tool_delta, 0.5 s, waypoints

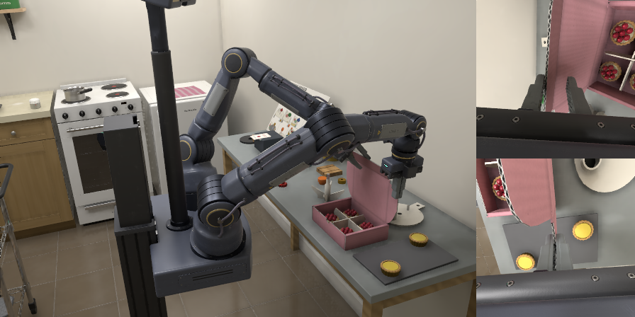R 442 610 1147, -3 100 8, 94 0 33, 2. L 369 554 1275, 62 75 22, -71 66 -25, 30. Base. Camera 786, -2 38 92, 100 5 0

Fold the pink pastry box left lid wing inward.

R500500500500500500498 L457488473464503499500 B500500500
